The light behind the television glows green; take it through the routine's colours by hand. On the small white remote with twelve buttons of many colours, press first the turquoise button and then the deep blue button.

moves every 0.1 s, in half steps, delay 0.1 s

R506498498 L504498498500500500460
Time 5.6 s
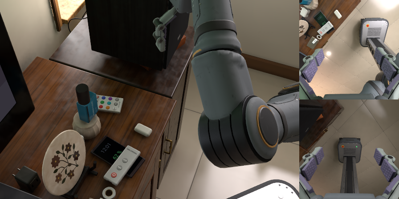C550 R573640504500600500591500540106e631605450 L521620392500600500591500541106e534599320

L488506514500498504460
L467516537502492508460
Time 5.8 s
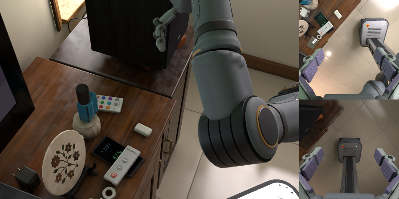C550 R573640504500600500591500540106e631605451 L521620392500600500591500541106e534599320

L439534563502486514500
L420552582504482520460
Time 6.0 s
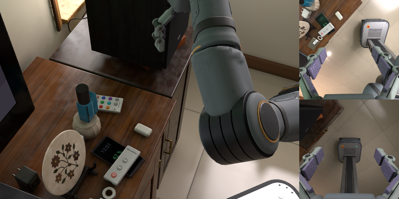C550 R574640504500600500591500540106e631605451 L518621395498600500591501542092e534597321

L408570588507480524460
R504500496 L402584586507480526460
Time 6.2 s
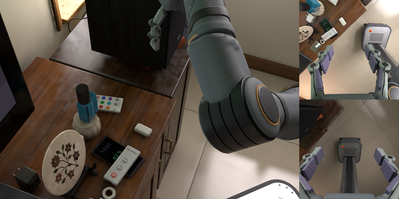C550 R574640504500600500591500540106e631606451 L512625401494600500588505547066e533594324

L404596578509478526460
L408606568509478526460
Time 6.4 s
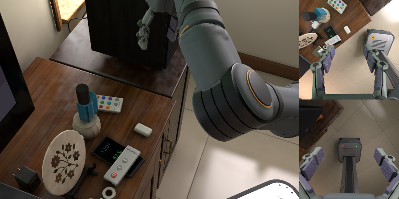C550 R573640504500600500591500540106e631606451 L505632407488599501585510551062e532593329

L411616558509478528460
L417624550507478528460
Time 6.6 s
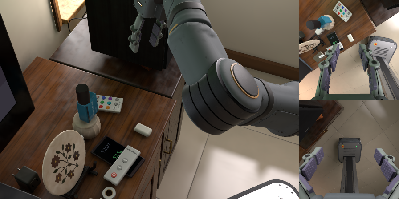C550 R573640504500600500591500540106e631605451 L498640412482598501581514556038e528594332

L421630542507478528469
L427634536507478526500
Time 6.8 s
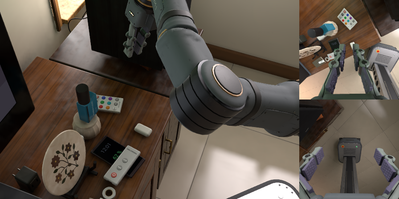C550 R573640504500600500591500541106e631605450 L491649416475597502577519561010e524598335

L431638528507478526500
L434642519507478526500
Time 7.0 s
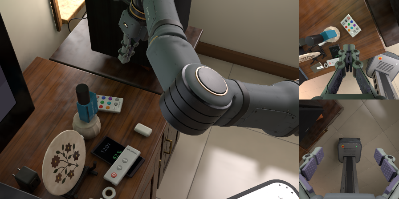C550 R573640504500600500591500540106e631605450 L485659419469595501572523566000e521603338

L438646513507478528500
L442646507507478526500
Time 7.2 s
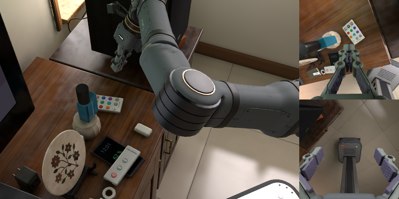C550 R573640504500600500591500540106e631605450 L480670421463593500567526570000e517607340

L450636503507480524500
L458616499506484522500
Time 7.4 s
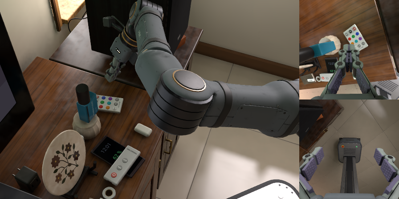C550 R573640504500600500591500540106e631605450 L475681421457590499561529574000e515610343

L472584499506490516500
L486550498504494510500
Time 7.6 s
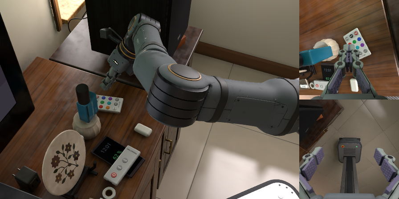C550 R573640504500600500591500540106e631605450 L472690421453588498556532577000e514611347

hold
hold
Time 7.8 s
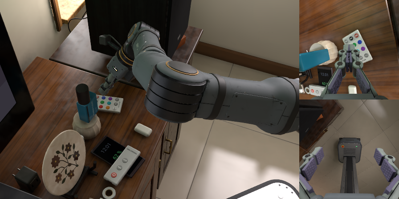C550 R573640504500600500591500540106e631605450 L470694421450587498554532578000e514611349

hold
hold
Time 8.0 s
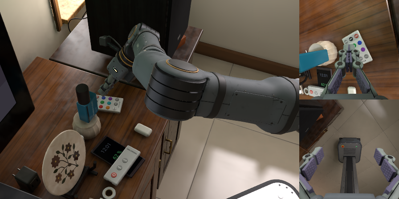C550 R573640504500600500591500540106e631605450 L470695422450587498553532578000e514611350

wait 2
L504496496
L504494494
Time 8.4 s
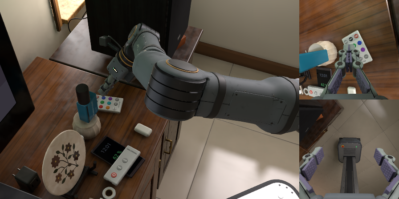C550 R573640504500600500591500540106e631605450 L470695422450587498553532578000e514611350

hold
L504494494
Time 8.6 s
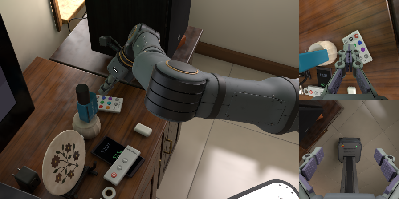C550 R573640504500600500591500540106e631605450 L470695421450587498553532578000e514611349

L504496496
hold
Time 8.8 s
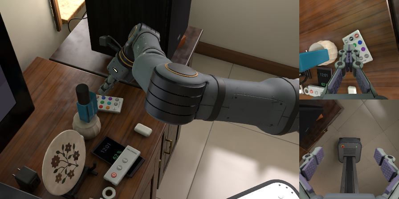C550 R573640504500600500591500540106e631605450 L470694421450587498553532578000e513612349

hold
L510520498
L514542498
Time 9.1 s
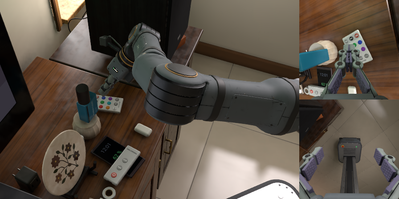C550 R573640504500600500591500540106e631605450 L470695421450587498553532578000e513612349

L514554498
L510550498
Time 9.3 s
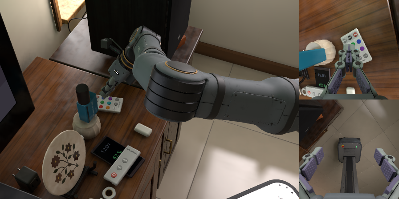C550 R573640504500600500591500540106e631605450 L471698421450587498553532578000e513612350

L506540498
L504530498
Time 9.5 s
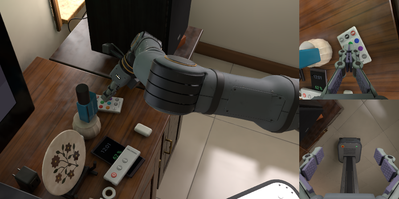C550 R573640504500600500591500540106e631605450 L472702421450586498553533578000e513611353

L504518498
hold
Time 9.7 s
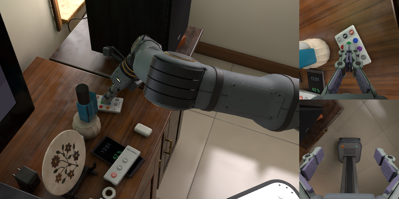C550 R573640504500600500591500540106e631605450 L472705421450586498553532578000e513611355

hold
hold
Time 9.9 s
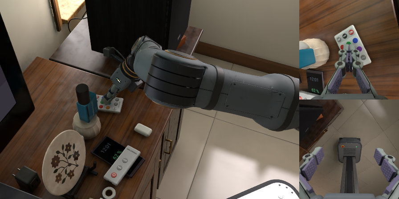C550 R574640504500600500591500540106e631605450 L472705421450586498553532578000e513610355

hold
L502490496
L500476498
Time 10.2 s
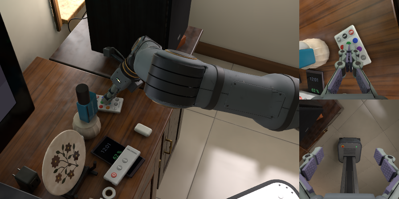C550 R574640504500600500591500540106e631605451 L472705421450586498553533578000e513610356

L492468508
L482466518
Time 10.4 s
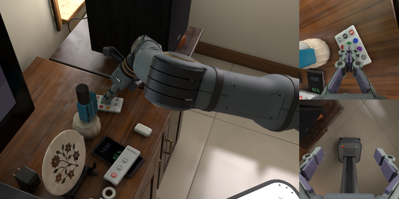C550 R573640504500600500591500540106e631605451 L472704421450587498553532578000e513611355

L477478527
L477492529
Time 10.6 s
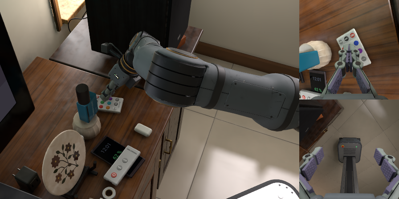C550 R573640504500600500591500540106e631605450 L470701423450587498553532578000e514609355

R506500498 L483508522
L490518514
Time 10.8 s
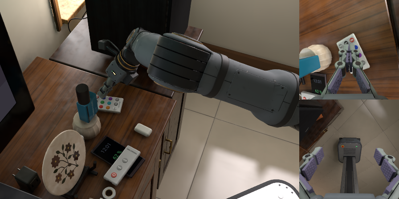C550 R573640504500600500591500540106e631605450 L468701425450587498553532578000e515605361

L498522504
L502522500
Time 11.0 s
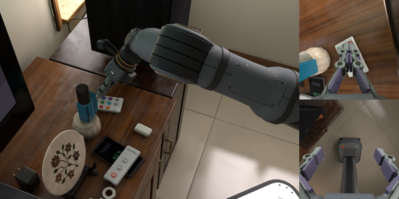C550 R573640504500600500591500540106e631605451 L467703426450587498553533578000e516604364

L504516498
hold
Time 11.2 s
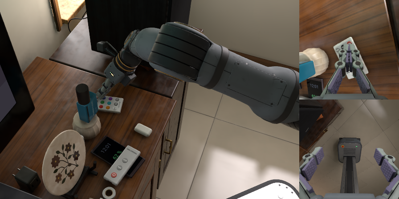C550 R573640504500600500591500540106e631605451 L467705426450587498553532578000e516604366

hold
hold
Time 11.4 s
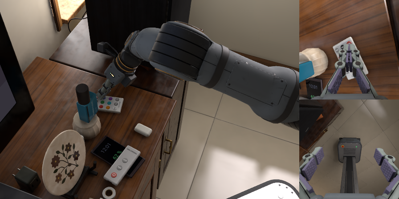C550 R573640504500600500591500541106e631605451 L467705426450586498553532578000e516604367

hold
L502482498
L504458498500500500540
L516422494500500500540
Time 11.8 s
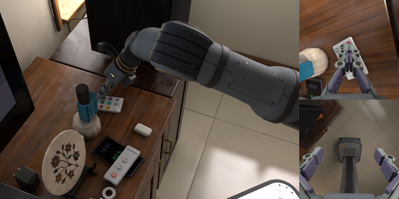C550 R573640504500600500591500540106e631605451 L467705426450586498553532578000e516604367

L532396487500500500540
L552382479500500500540
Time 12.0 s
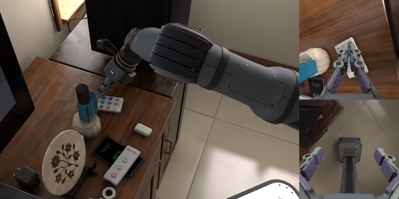C550 R573640504500600500591500540106e631605451 L467701426450586498553532578008e516603364

L567384474500500500540
L571400472500500500540
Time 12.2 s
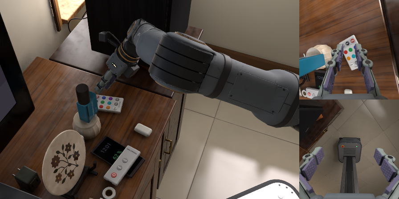C550 R573640504500600500591500540106e631605451 L470692425450587499553532578034e516603356

L565422475500500500540
L548450481498500500540
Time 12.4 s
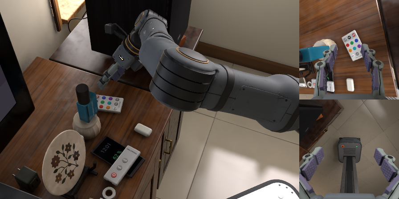C550 R574640504500600500591500540106e631605451 L476684424450587499553532578062e516605349

L528472487498500500530
hold
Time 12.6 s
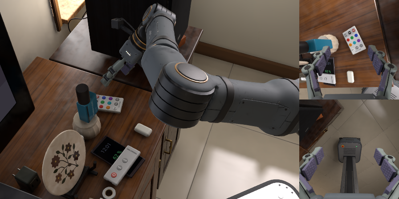C550 R573640504500600500591500540106e631605451 L480679422450587499554531578090e516609344

hold
hold
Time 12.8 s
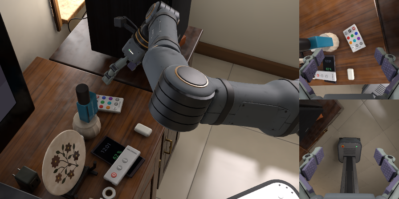C550 R573640504500600500591500540106e631605451 L481678422450587499554532578106e516609344

hold
hold
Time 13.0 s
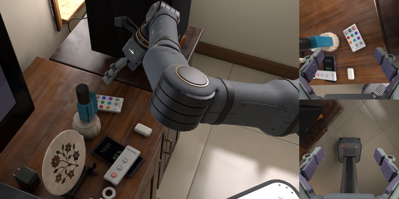C550 R573640504500600500591500540106e631605451 L481678422450587499554532578106e516609344

hold
hold
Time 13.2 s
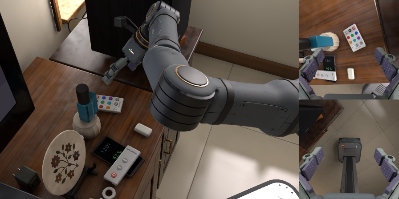C550 R573640504500600500591500540106e631605451 L481678422450587498554532578106e516609344

hold
hold
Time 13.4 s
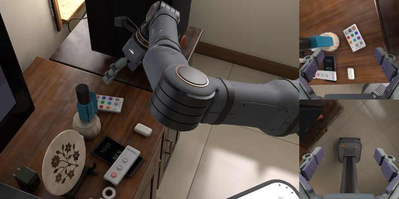C550 R573640504500600500591500540106e631605451 L481678422450587498554532578106e516609344

hold
hold
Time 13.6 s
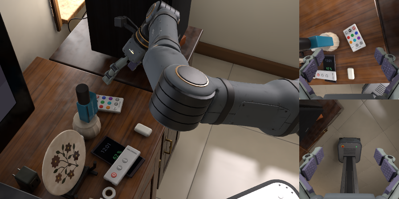C550 R573640504500600500591500540106e631605451 L481678422450587498554532578106e516609344

done
